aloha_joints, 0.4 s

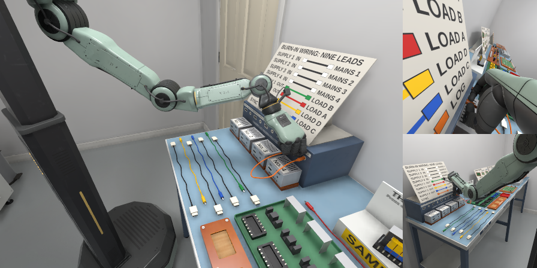R joints 59 46 57 -29 -74 67, 413 -711 111, 18 -14 -97, -51 -86 2, 0, tips 22 43 128, 25 66 131, 8 55 76, -13 52 67. Torso joints 677. Base. Camera -208 -827 547, 64 55 -53, 63 -77 -4
[1.029, 0.802, 0.994, -0.501, -1.299, 1.168, 0.00, 0.022, 0.043, 0.128, 0.025, 0.066, 0.131, 0.008, 0.055, 0.076, -0.013, 0.052, 0.067, 0.677, 0.000, 0.000, 0.000]

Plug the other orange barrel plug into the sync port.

[1.015, 0.833, 0.935, -0.510, -1.282, 1.196, 0.00, 0.025, 0.065, 0.115, 0.030, 0.044, 0.115, 0.008, 0.055, 0.075, -0.013, 0.052, 0.066, 0.677, 0.000, 0.000, 0.000]
